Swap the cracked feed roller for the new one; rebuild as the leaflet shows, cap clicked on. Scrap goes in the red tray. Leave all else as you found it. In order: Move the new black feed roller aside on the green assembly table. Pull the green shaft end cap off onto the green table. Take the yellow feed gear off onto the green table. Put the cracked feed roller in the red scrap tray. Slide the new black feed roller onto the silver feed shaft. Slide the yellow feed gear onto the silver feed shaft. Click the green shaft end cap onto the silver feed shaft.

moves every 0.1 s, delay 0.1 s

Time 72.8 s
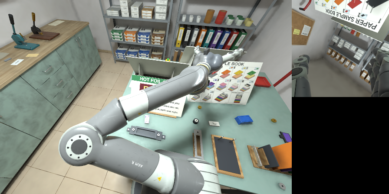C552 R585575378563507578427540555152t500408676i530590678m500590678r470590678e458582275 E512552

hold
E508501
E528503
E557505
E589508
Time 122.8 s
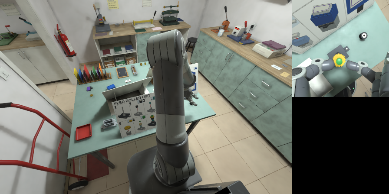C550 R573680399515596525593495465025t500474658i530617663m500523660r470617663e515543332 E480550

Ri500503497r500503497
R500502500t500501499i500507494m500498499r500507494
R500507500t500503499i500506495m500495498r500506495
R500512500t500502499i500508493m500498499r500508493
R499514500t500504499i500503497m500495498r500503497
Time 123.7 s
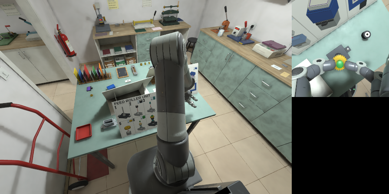C550 R572687400515596525593495465020t500477658i530622660m500520659r470621660e518546336 E480550

hold
Rt500504500i500502498m500496501r500504496
Rt500505500r500503497
Rt500505500m500495500
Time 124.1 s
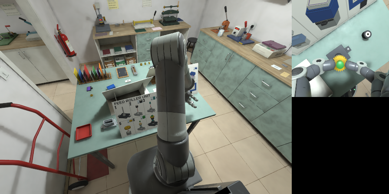C550 R572687400515596525593495465020t500477658i530625657m500520660r470623659e518546336 E480550

Rt500499500m500494500
Rt500502498i500498502m500495497r500502498
Rt500505497i500493506m500490494r500499501
R500500500t500509495m500487491r500495504
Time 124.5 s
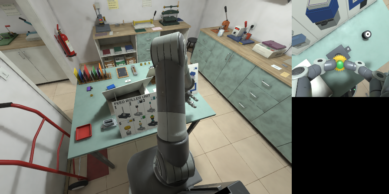C550 R573687399515596525593495465015t500479658i530625657m500517661r470621660e518546336 E480550

Ri500493506m500487493r500492506
Rt500509496i500492506m500487493r500492506
Ri500492506r500492506
Ri500492506r500492505
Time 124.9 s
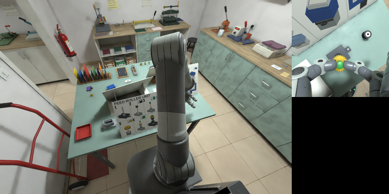C550 R572687399515596525593495465012t500480657i530615665m500516659r470613667e518546336 E480550

Ri500492505
hold
R500499499i500497502m500486493r500495503
Ri500496502r500494503
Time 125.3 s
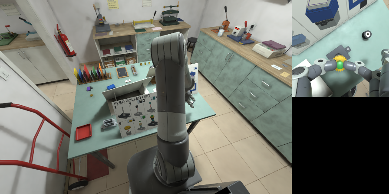C550 R572687399515596525593495465012t500481657i530606671m500516660r470605671e518546336 E480550

hold
hold
R500497499i500497502r500496502
R500495499i500496502r500496502
R500493499
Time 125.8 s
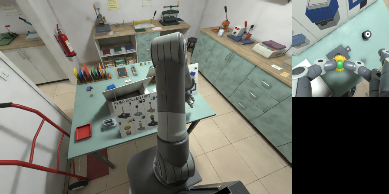C550 R572687399515596525593495465012t500480658i530602674m500516660r470598675e518546335 E480550

R500492499i500499500
R499492500t500510495i500499500m500485492r500498500
R500491501i500498501
R500490500
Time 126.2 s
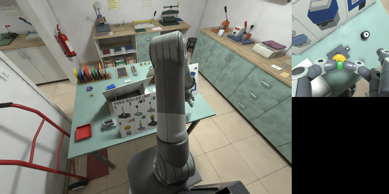C550 R572684399515596525593495465012t500481657i530598675m500516660r470595676e516544333 E480550

R500491499i500497501
R500495500
hold
hold
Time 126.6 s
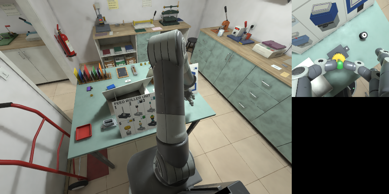C550 R572681399515596525593495465011t500481657i530595676m500516660r470594676e515543332 E480550

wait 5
R500500500
hold
hold
R504500489t500507497i500499500m500488495
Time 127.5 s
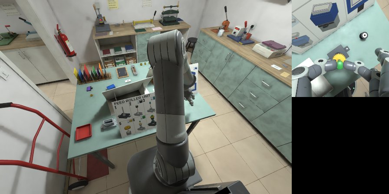C550 R572681399515596525593495465012t500481657i530595676m500516660r470594676e515543332 E480550

R508501477t500506498m500491496
R512503466499501499500t500505498m500492496
R515508460499501498500t500504499m500493497
R511519469499501498500i500502499m500494497r500502500
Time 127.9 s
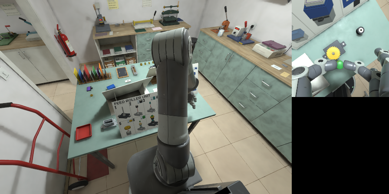C550 R576682388516596524593493464012t500481658i530594676m500516661r470594676e521539327 E480550

R507529481t500503499i500505498r500504498e521506510
R504533488499500499500i500507497m500495497r500507497
R503526490i500509496m500495498r500508496
R503518491500500499500i500508496r500508496
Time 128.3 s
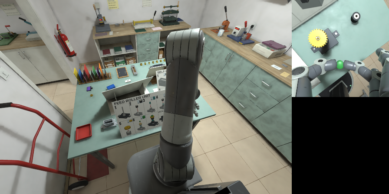C550 R579693380518596523593491464013t500480658i530598675m500516661r470598675e530541330 E480550

R502515493500501499500i500507496m500495498r500507496
R501515494i500506497r500506497
R502515494t500503499i500505497r500505497
R503515494500500500500i500504498r500504498
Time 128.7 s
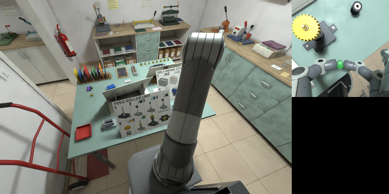C550 R581701376520595522592490463013t500480658i530608669m500517661r470608669e550544329 E480550

R502521495i500503498r500502498e538515501
R501527497500500499500r500502498e539521504
R501524499e532520504
R501515500i500501499r500502499e520513502
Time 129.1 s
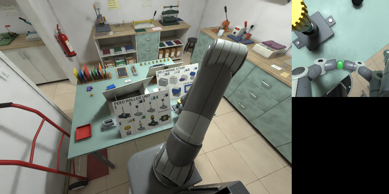C550 R581711374521595522592488463014t500480659i530611667m500517661r470611667e564552331 E480550

R499506500e510506501
Re504502500
hold
hold
